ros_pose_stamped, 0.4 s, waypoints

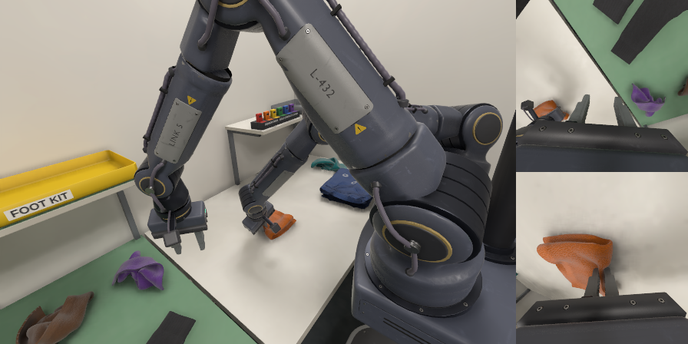R 541 20 22, 28 -44 -85, 13 90 -42, 9. L 478 334 192, 20 -16 -97, 63 78 0, 44. Base. Camera 37 527 563, 64 -65 -41, -74 -67 -9
right_pose: {position: {x: 0.5409, y: 0.0200, z: 0.0224}, orientation: {x: 0.034, y: 0.962, z: -0.221, w: 0.155}}
right_gripper: {position: 0.0085}
left_pose: {position: {x: 0.4778, y: 0.3343, z: 0.1923}, orientation: {x: 0.331, y: 0.935, z: -0.044, w: 0.121}}
left_gripper: {position: 0.0444}
base: {forward: 0.0000, left: 0.0000, turn_left: 0.000}

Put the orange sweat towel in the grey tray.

right_pose: {position: {x: 0.5400, y: 0.0170, z: 0.0228}, orientation: {x: 0.033, y: 0.962, z: -0.223, w: 0.156}}
right_gripper: {position: 0.0049}
left_pose: {position: {x: 0.4779, y: 0.3342, z: 0.1924}, orientation: {x: 0.331, y: 0.935, z: -0.044, w: 0.120}}
base: {forward: -0.0001, left: -0.0002, turn_left: 0.000}
